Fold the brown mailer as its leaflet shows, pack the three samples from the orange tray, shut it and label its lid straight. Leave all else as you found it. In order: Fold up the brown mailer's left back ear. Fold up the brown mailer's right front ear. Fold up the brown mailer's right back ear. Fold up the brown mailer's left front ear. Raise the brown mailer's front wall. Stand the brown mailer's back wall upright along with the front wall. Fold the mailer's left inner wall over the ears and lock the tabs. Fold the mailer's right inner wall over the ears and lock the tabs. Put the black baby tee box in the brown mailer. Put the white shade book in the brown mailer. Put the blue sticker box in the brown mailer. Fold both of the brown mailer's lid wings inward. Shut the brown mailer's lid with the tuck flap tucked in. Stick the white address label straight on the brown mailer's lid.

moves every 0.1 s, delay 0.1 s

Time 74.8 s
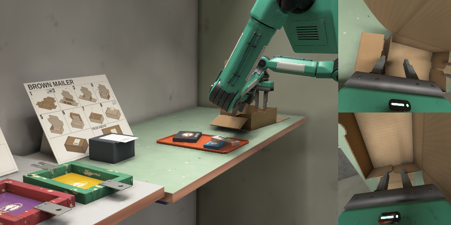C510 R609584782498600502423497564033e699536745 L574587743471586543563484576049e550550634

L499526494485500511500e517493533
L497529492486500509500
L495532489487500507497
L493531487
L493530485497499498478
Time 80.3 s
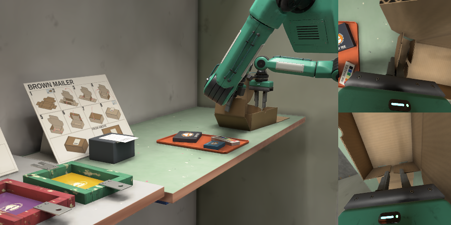C510 R609584783499600503423497564029e698536746 L564580731471596506563515576002e546546640

L511497515498500502500
L510500514
L508502512500500501500
L506503509500500500500
L503504506
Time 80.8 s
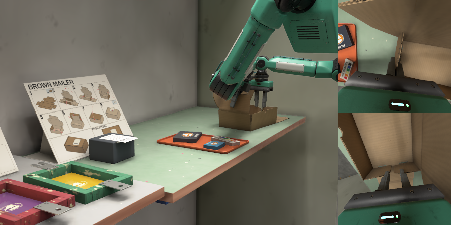C510 R609584783499600503423497564029e698536746 L570578737468595502563519576002e550544648

L500504502501500499524
L496503498502500498500
L493501493504500497524
L488501483508500493500
L483503475511500490504e481508466
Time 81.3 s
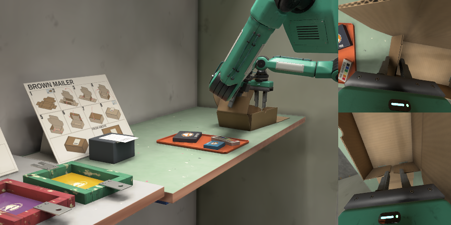C510 R609584783499600503423497564029e698536746 L569578736471596506563514576030e550544647

L481503472513500490500
L484499475512500490500
L490490477510500491500
L493481479508500493492
L492477480508500493500
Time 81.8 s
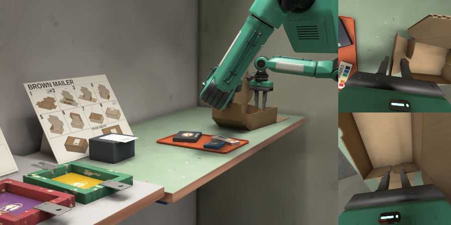C510 R609585783499600503423497564029e698536746 L561575723488596526564487576034e540549622

L488479481508500493500
L482489481509500492494
L477500482509500492500
L479505485508500493500
L485504490506500495500
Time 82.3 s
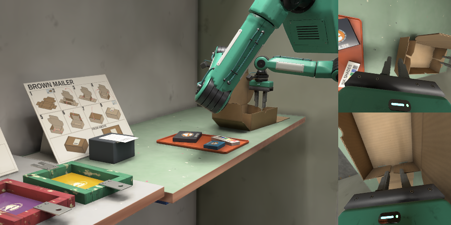C510 R609585783499600503423497564029e698536746 L553568714500591541561467572020e535548603

L492503496
hold
hold
hold
hold
hold
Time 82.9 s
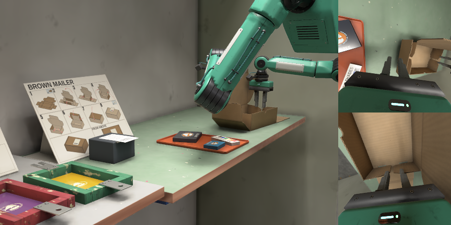C510 R609584782499600503423497564029e698536746 L550568712503589545560463571020e534548597

hold
L498501498
hold
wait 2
L504517507505499496500
L510532514510498493516
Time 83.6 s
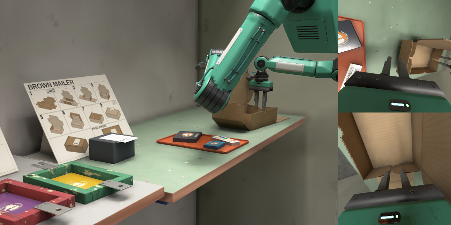C510 R609584782499600503423497564029e698536746 L550568712503589545560462571020e533548596

L513536515512498493500
L513532514512498495526e521511503
L515524517512496498500e523512509
L517516520511495500509e528515516
L518508521509494503500e532516522
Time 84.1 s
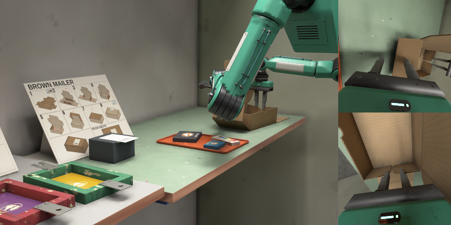C510 R609585782499600503423497564029e698536746 L557584721508577563552443563066e544553591

L519504522507494506500e533515527
L520500523504494508500e532513534
L520498523501496508494e529510540
L519495523497498507500e523506546
L518494522493499507500e517501551
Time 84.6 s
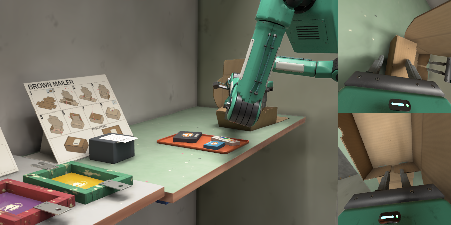C510 R609584782499600503423497564029e698536746 L568584734493572569553444564060e560560600

L515496520490500509500
L511501516487501511500
L506509510486501511500
L503517506486500512493
L501524504486500512500
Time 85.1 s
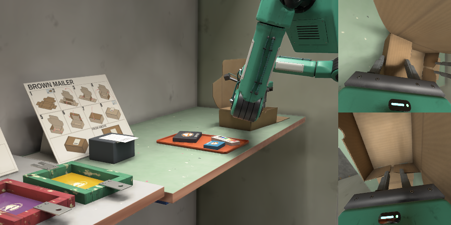C510 R608584782499600503423497564030e697536745 L574585741477583550561472574059e567559622

L499525502485500512491
L498526500485501511500
L497525498486501511497
L496522496488500510500e504491529
L494517494490500508500
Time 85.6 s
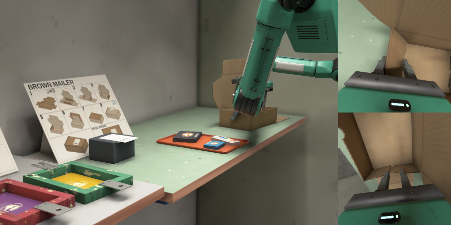C510 R608584782498600502422497563030e698536745 L574594741458586528564506577048e569556634

R503516496497500497500 L494513493493500505497
L494508493497500502477
L493506492
L494506493499500500465
L494507493499499500500
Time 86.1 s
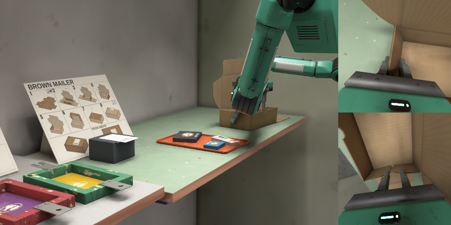C510 R608584782498600502423497563030e698536745 L572596739456586526564510576029e568556634

L495507494500499499500
L496508495502498497500
L497508496504498496500
hold
hold
